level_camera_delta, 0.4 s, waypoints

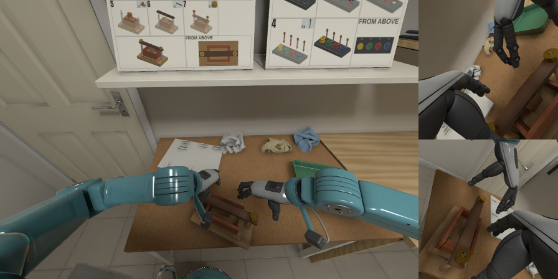R 150 450 180, -1 100 0, -79 0 61, 96, tips 15 -12 123, 24 104 125, 6 106 125. L -3 452 219, -1 100 0, -56 -1 -83, 96, tips 15 12 123, 24 -101 126, 6 -106 125. Base. Head 11 43. Camera 626, 0 68 73, 100 0 0

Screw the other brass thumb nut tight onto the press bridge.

R499502495500503500473t500520501i500488500m500482500 L494501503500505499474t500480502i500508500m500518500 B500500500
